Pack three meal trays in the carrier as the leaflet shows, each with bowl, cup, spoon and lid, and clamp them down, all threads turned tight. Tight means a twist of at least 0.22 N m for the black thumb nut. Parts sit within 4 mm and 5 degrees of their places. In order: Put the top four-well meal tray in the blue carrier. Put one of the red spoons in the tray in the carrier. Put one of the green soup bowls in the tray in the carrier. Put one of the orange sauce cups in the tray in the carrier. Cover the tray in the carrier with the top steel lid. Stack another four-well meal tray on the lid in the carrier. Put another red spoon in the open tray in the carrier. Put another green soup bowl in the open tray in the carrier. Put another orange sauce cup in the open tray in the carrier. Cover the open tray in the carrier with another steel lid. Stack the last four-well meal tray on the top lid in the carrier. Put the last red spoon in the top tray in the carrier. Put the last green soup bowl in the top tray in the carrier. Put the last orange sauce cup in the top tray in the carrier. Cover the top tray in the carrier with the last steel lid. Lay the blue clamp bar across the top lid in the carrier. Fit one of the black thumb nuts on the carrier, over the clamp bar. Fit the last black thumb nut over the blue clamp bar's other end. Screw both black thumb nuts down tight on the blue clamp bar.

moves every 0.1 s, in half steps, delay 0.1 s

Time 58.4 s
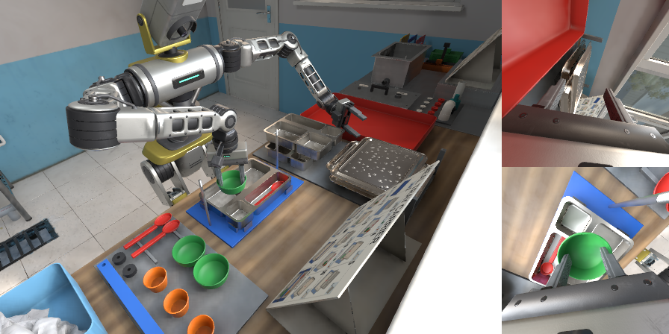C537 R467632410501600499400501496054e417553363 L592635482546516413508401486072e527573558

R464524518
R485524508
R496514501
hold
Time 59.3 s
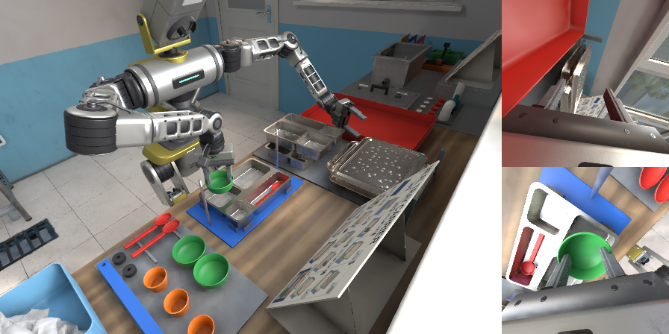C537 R460637414500600500400500496054e417556362 L592635482546516413508401486072e527573558

R498534500500496500500
R500544498
R500546498500498500500
R500542500
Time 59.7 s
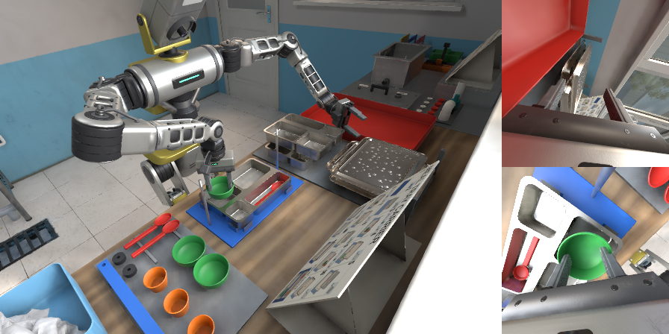C537 R460645413500600500400500494054e419562362 L592635482546516413508401486072e527573558

R500534500
R500524500
R500514502e508502503
hold
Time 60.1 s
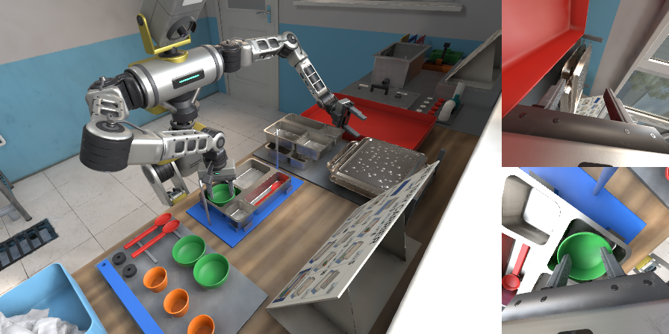C537 R460652413500600500400500494054e420565362 L592635482546516413508401486072e527573558

R500502500
hold
R500502498500500500490
hold
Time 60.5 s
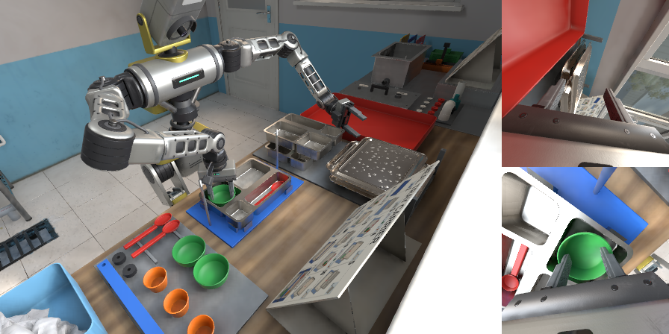C537 R460652414500600500400500494054e421565363 L592635482546516413508401486072e527573558

hold
hold
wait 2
R500488500
R500472500
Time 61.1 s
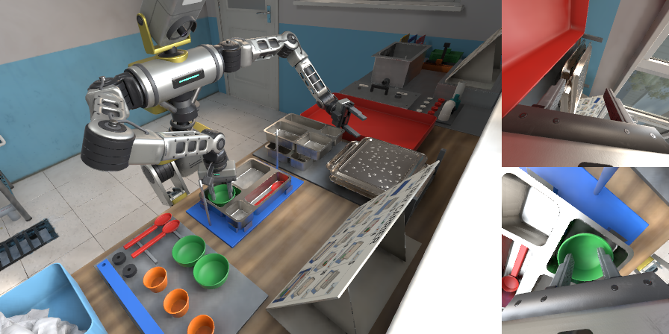C537 R460652413500600500400500494044e421565362 L592635482546516413508401486072e527573558

R502458498
R504452497
R525456479
R547466460
